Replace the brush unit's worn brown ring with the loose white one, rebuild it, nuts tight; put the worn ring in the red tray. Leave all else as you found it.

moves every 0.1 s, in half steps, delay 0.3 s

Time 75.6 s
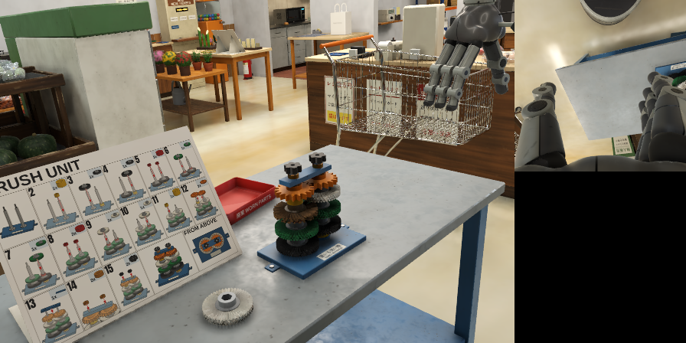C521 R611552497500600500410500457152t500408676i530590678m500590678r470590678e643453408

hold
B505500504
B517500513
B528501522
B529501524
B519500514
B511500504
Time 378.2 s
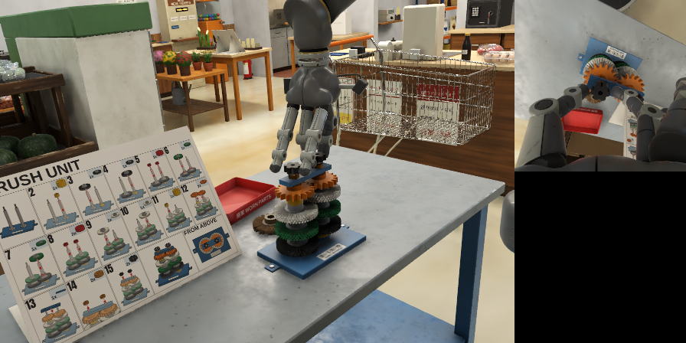C521 R525572475500600500457500410039t500468676i530624657m500530678r470623659e599457428

hold
hold
Rt500505500m500495500
Rt500510500
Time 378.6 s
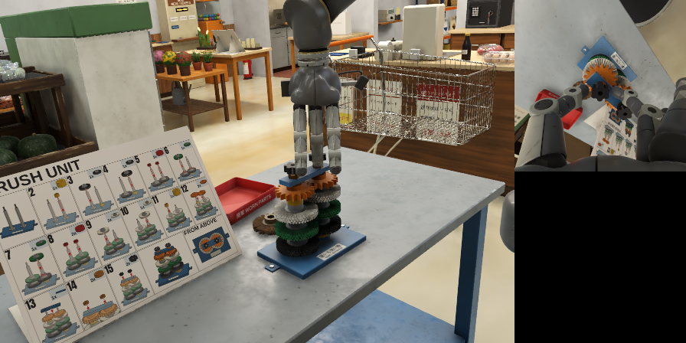C521 R525572475500600500489500401039t500468676i530624657m500530678r470623659e600458430

Rt500505500m500495500
Rt500505500m500495500
Rt500501500m500499500
Rt500506498i500497502m500491497r500500499
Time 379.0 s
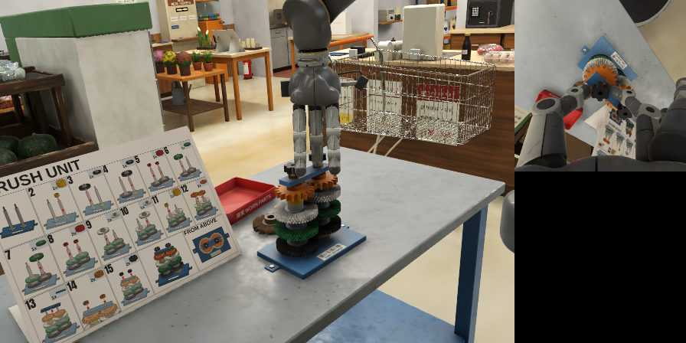C521 R525572476500600500488500401031t500473676i530624657m500527678r470623659e600458430

Rt500512496i500494505m500483494r500496503
Rt500515495i500492506m500478492r500493506
Ri500492506r500493506
Rt500515495i500492506m500479492r500494504
R500500500500510500500i500492505r500495504
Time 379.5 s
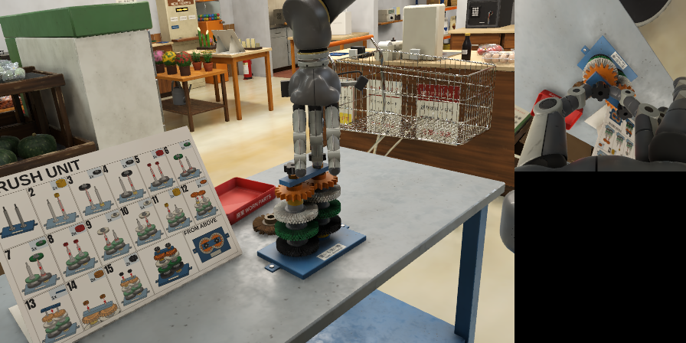C521 R525572476500600500488500401027t500474676i530620660m500524678r470618663e600458430

R500500500500546500500i500492505r500495503
R501498498500582500500i500492505r500494504
R501500498500598500500t500514495i500493504
R500500500500600500500i500494504r500495503e490502484
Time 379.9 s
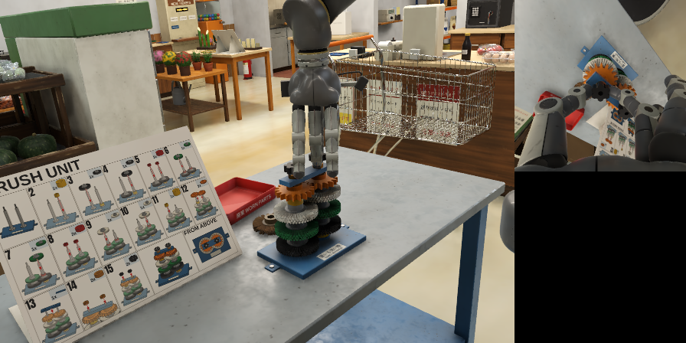C521 R525572476500600500480500402026t500475676i530611667m500524678r470610669e600458430

R500500500500600500500i500494504r500498501
R500500500500600500500i500494503
R500500500500600500500i500493504r500499501
R500500500500600500500
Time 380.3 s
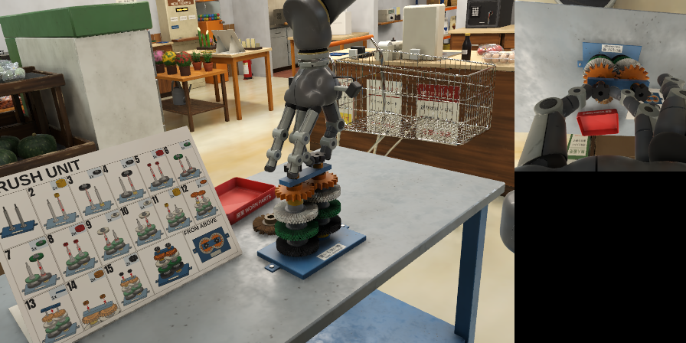C521 R525572476500600500419500441026t500475676i530603672m500524678r470604673e598458427

R500500500500600500500
R500500500500600500500i500498501r500503498
R500500500500600500500
R500500500500600500500e487502481
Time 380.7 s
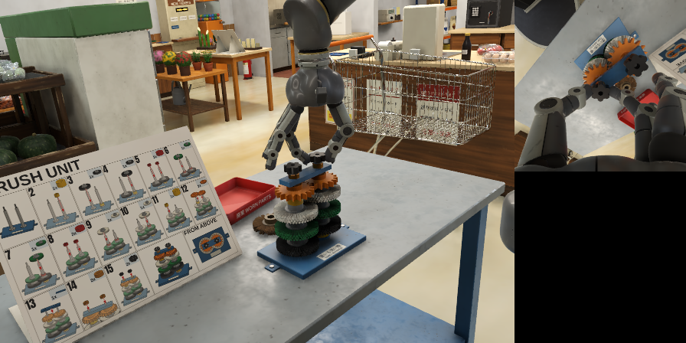C521 R525572475500600500401500514026t500475676i530596676m500524678r470604673e597458425

R499500502500600500500
R499500502500602500500r500499500
R502500501500604500500
R502500501500606500500r500498501
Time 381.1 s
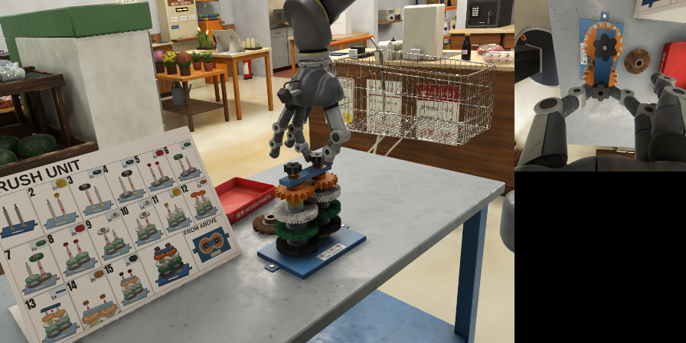C521 R525572475500600500439500579026t500475676i530595676m500524678r470606671e595458422

R502500501500606500500r500495502
R502500501500606500500e483508476
R502500501500604500500
R502500501501606498500r500495502
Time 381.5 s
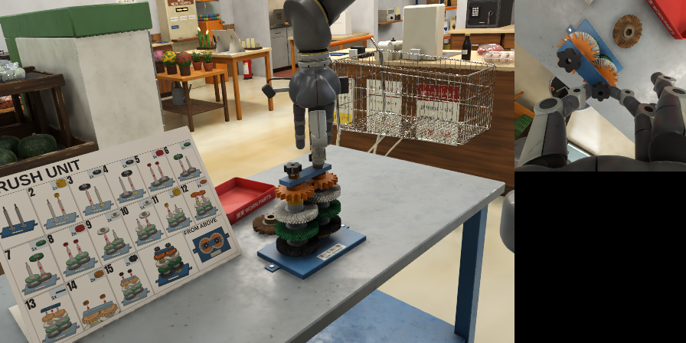C521 R525572475500600500515500599026t500475676i530595676m500524678r470605672e593459418

R502500501500608500500r500494503
R502500501500610500500
R502500501500610500500
R502500501500610500500e469520462
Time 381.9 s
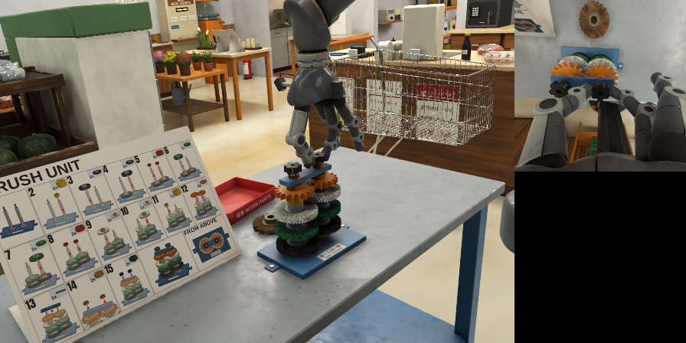C521 R525572475500600500582500557026t500475676i530595676m500524678r470598675e589461413

R503500500500610500500
R503500500501610498500
R502500501498610499500
R502500501500580500500
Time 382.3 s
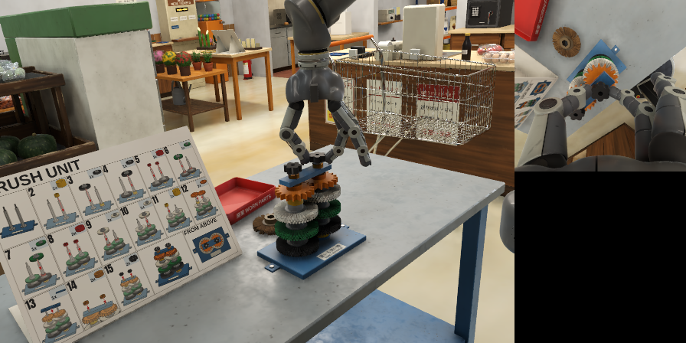C521 R525572475499600500597501476026t500475676i530595676m500524678r470594677e584464406

R503500500500534500500
hold
R502500501500500500500
hold
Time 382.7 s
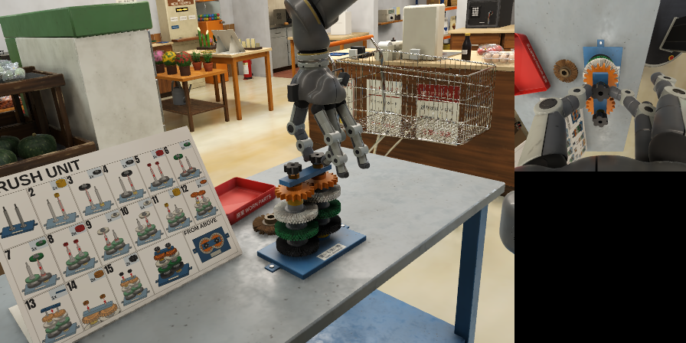C521 R525572476500600500561500421026t500475675i530595676m500524678r470594677e577470398

Rm500480493
Rt500507498m500490497
R501500498t500499500m500500501
Rt500498500m500502500
Rt500497500m500503500
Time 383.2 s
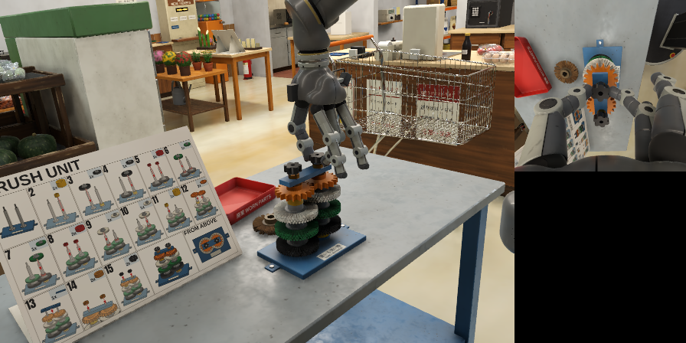C521 R525572476500600500560500420026t500475676i530595676m500524678r470594677e576470398

Rt500497500m500504500
R500500500t500495500i500510495m500504500r500510495
Ri500517491r500517491
Ri500520488r500517491
Ri500516489r500516489
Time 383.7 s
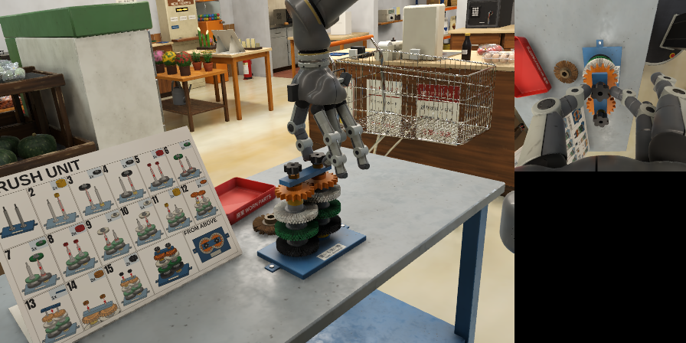C521 R525572475500600500560500420034t500471676i530595676m500528678r470594677e577470398

Ri500513490r500513490
R500500500500470500500i500510492r500510492
R500500500500424500500r500508493
R502498501500396500500
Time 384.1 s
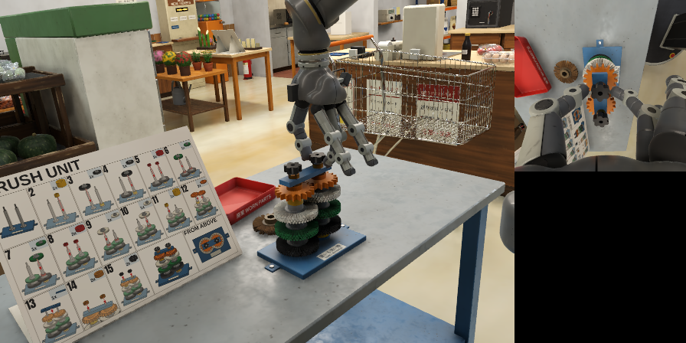C521 R525572475500600500560500420039t500468676i530616664m500530678r470614666e577470398

R502498501500390500500
R500498500500388500500i500501499
R500500500500388500500
R500500500500390500500r500501500
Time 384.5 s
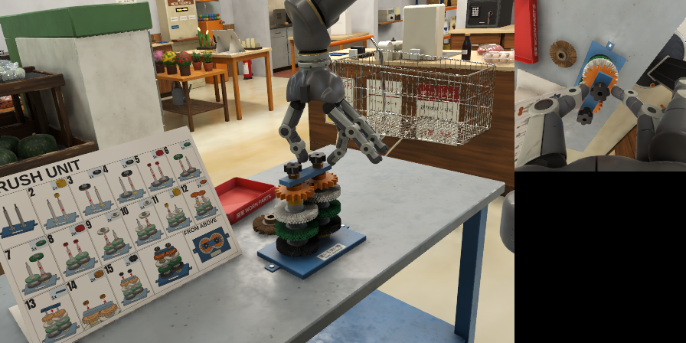C521 R525572476500600500595500468039t500467676i530624658m500530678r470623658e581466403

R500498500500394500500
R500498500500394500500
R500500500500394500500
R500500500498396499500
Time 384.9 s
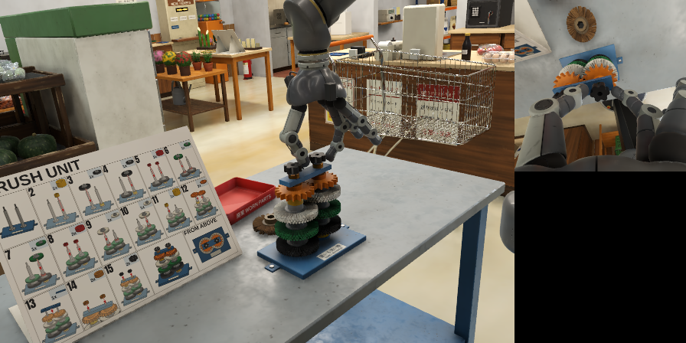C521 R525573476500600500586500550039t500467676i530624657m500530678r470625656e588462411

R500498500498398499500
R502500501499398502500e511494514
R503500500499398502500
R501500498500398500500
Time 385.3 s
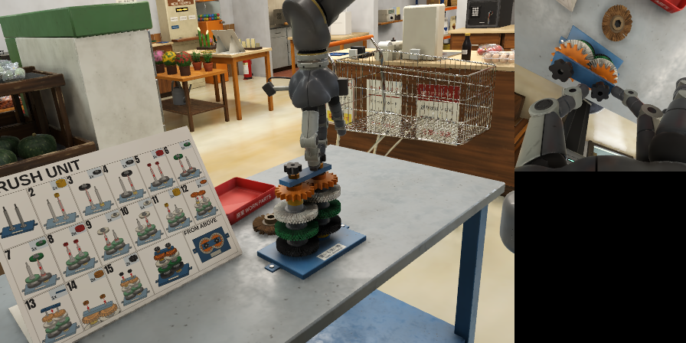C521 R525572475500600500532500595039t500467676i530625657m500530678r470625657e592460417

R500500500500400500500
R500500500500400500500
R500500500500398500500
R500500500500398500500
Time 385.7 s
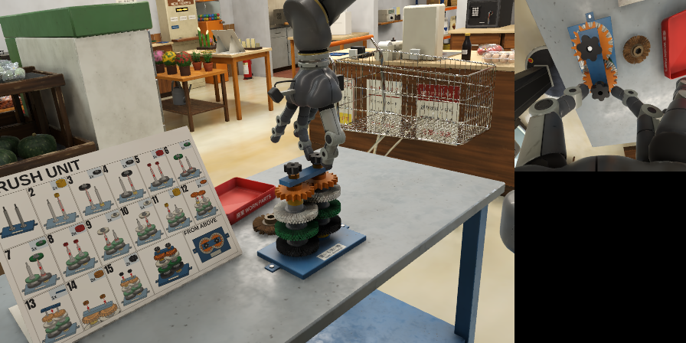C521 R525572475500600500447500585039t500467676i530625657m500530678r470625657e594459421

R502498501500400500500
R502498501500400500500
R500500500500398500500e502500507
R500500500500398500500
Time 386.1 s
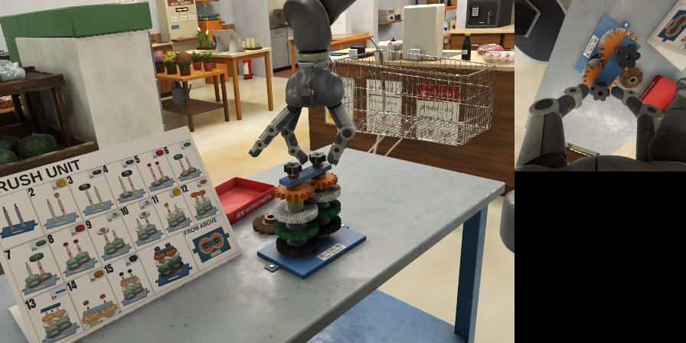C521 R525572475500600500403500523039t500467676i530625657m500530678r470625657e597458424

R498500499500398500500
R502500501500400500500
R502500501501400498500
R500500500501398498500
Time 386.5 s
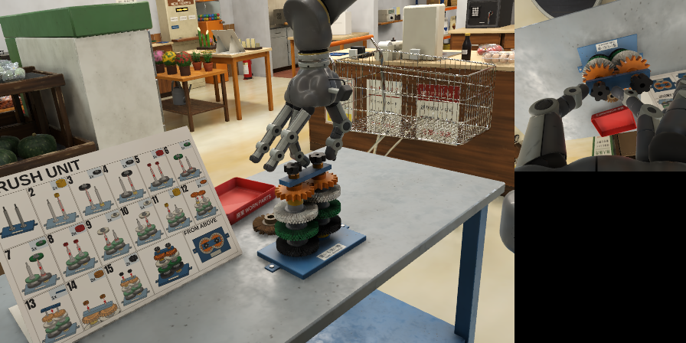C521 R525572475499600500415500447039t500467676i530625657m500530678r470625657e598458426

R500500500500398500500
R500500500498400499500
R500500500500400500500
R498500499500426500500
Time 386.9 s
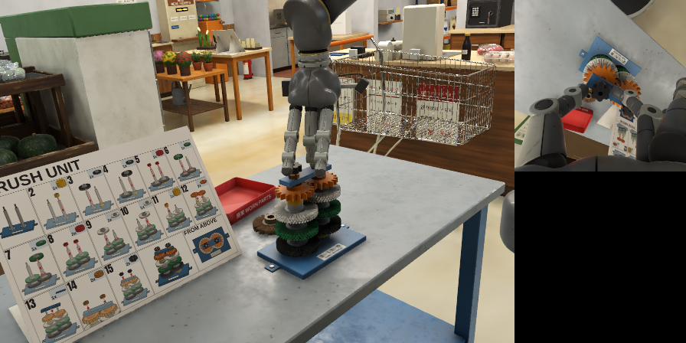C521 R525572475500600500477500403039t500467676i530625657m500530678r470625657e600458429

R500500500500468500500
hold
R500500500
Rt500501500m500499500
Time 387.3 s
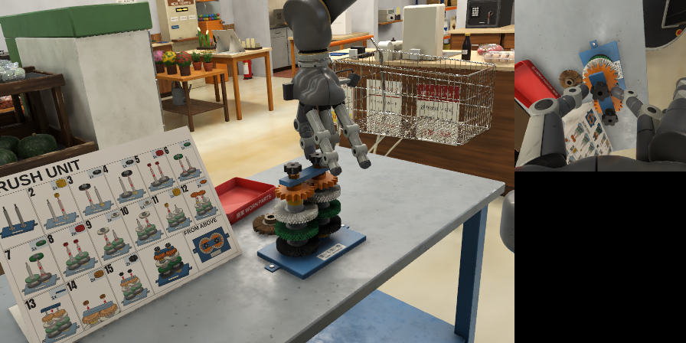C521 R525572475500600500536500407039t500467676i530625657m500530678r470625657e601458432

Rt500509500m500491500
Rt500504499i500499501m500494498r500499501
Rt500514496i500494505m500479493r500496503
Rt500502500i500501500m500500501r500500499
Rt500511497i500498502m500484495r500499501
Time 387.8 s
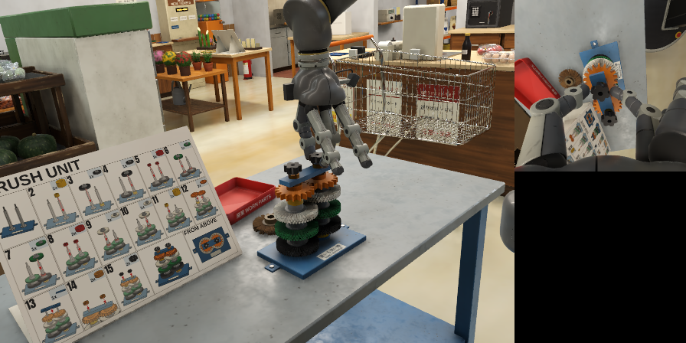C521 R525572475500600500539500408032t500471676i530625657m500526678r470625657e601458432

Rt500521492i500494505m500468486r500494505
Rt500529487m500456477
Ri500492506r500492506
Rt500528488i500492506r500492506
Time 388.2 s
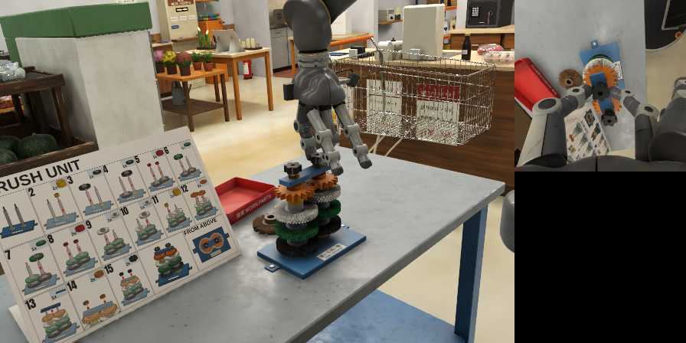C521 R525572475500600500539500408027t500474675i530623659m500524678r470624658e601458432

Ri500492505r500492505
Ri500492505r500492505
Ri500492505r500492505
R500498500500528500500i500492505r500492505
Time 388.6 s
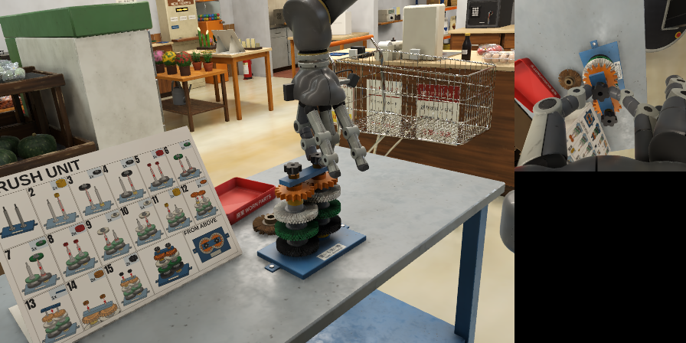C521 R525573475500600500539500408025t500475675i530613667m500523677r470613666e601458432

R500498500500570500500i500492505r500492505e493500486
R500498500500594500500r500492504
R500498500500600500500
R500498500500602500500
